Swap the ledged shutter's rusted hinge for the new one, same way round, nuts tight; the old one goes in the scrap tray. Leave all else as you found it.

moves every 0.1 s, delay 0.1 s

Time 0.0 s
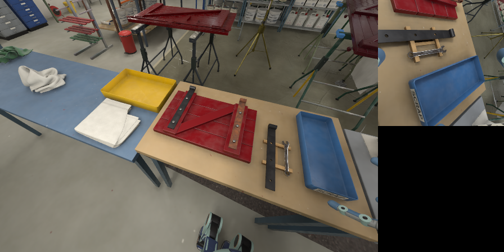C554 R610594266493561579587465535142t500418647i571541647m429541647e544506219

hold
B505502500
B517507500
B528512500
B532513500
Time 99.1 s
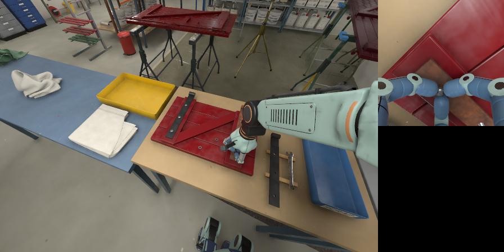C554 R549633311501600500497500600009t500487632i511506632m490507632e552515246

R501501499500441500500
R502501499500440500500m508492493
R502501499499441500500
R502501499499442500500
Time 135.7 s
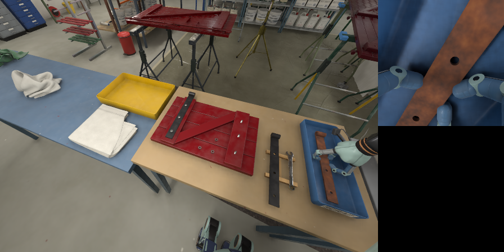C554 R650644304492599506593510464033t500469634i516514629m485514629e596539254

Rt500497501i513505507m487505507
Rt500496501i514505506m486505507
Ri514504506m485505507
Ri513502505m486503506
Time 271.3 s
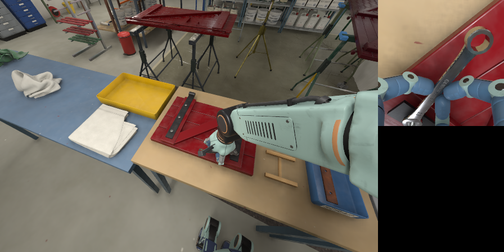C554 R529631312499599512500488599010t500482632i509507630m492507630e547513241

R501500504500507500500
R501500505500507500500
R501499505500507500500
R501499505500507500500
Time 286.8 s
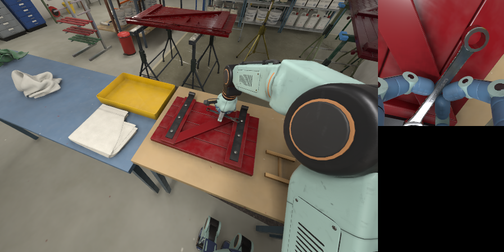C554 R541629361501599517539484591010t500482632i508507630m492507630e547533272

R504501498500498500500
R504501499
R505501499
R505501500
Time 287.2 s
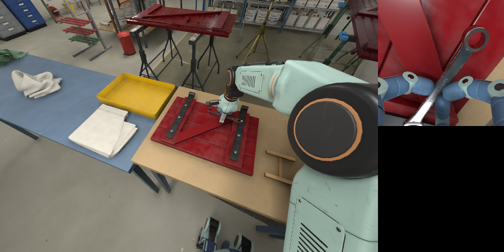C554 R543630360501599517537484592010t500482632i508507630m492507630e548533272

R505500500
R505500500
R505500500
R505500500
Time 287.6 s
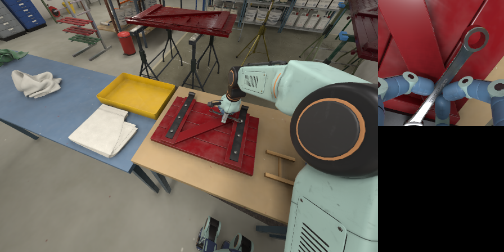C554 R546630361501599517537484591010t500482632i508507630m492507630e549533272

R505500499
R504500499
hold
R501500500
hold
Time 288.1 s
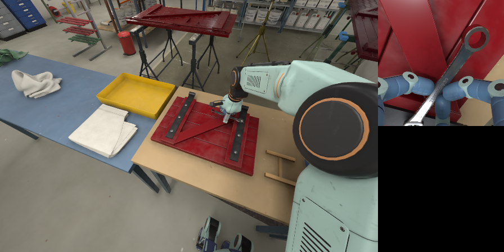C554 R547630360501599517537484591010t500482632i508507630m492507630e549533272

hold
R501500501500502500500
R502500503500505500500
R503500504500506499500
R503500504500507499500
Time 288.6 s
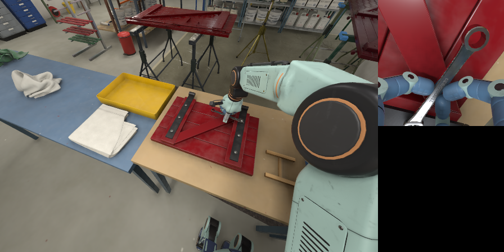C554 R547630361502598517541484590010t500482632i508507630m492507630e549534272

R503500503500507500500
R503500504500507500500
R503500504500507500500
R503501504500507500500
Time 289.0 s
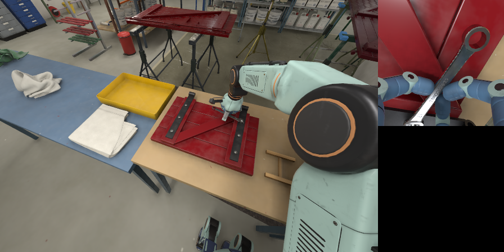C554 R548630363504598517549483585010t500482632i508507629m492507630e549535273

R503500504500507500500
R504500504500508499500
R504500504500507499500
R503500503500507500500
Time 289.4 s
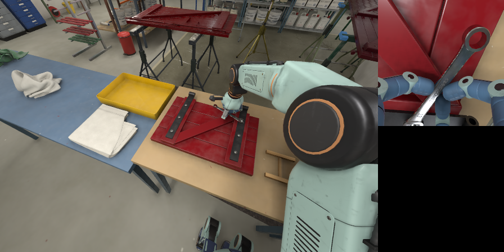C554 R549630365506598517559483579010t500482632i508507629m492507630e549536275

R504500503500507500500
R504500504500507500500
R504500504500507500500
R504500504500507500500
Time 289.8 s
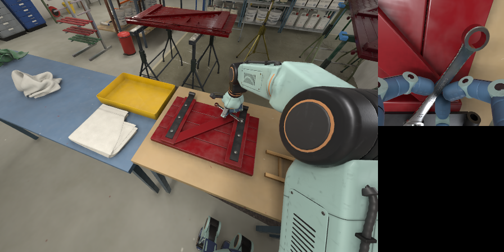C554 R551630367507598516568483572010t500482632i508507629m492507630e549538277

R504500503500507500500
R504500503500507500500
R505500503500507499500
R505500503500507499500
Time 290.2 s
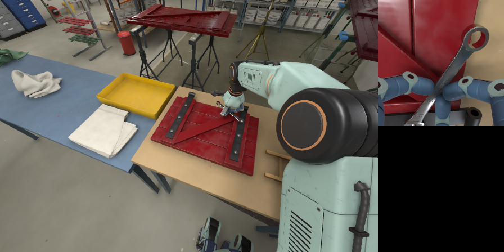C554 R552630368509598515575483564010t500482632i508507629m492507630e549540278

R505500503500507500500
R505500503500507500500
R505500503500507500500
R505500503500507500500
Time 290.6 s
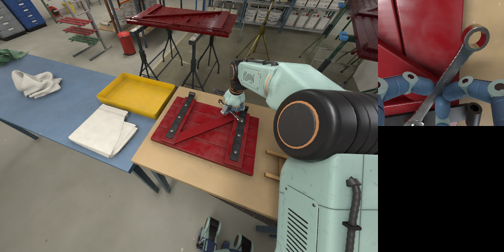C554 R554630369511598514581483557010t500482632i508507629m493507630e549541279

R505500503500507500500
R505500503500507500500
R506500503500507500500
R506500503500507500500
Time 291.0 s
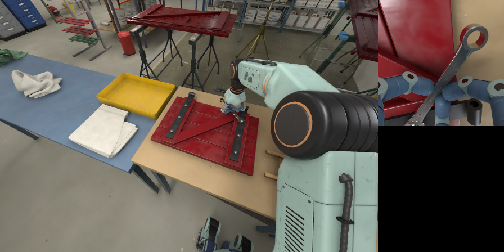C554 R556630371512598513587483547010t500482632i508506629m492507630e550543281

R506500502500507499500
R506500502500507499500
R506500502500508500500
R507500502500508500500
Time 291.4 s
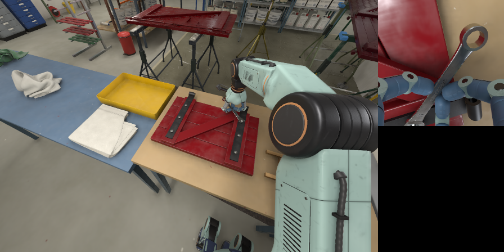C554 R558630371514598511591483537009t500482632i508506629m492506630e550545282

R507500502500507500500
R506500502500507500500
R506500502500507500500
R507500502500507499500
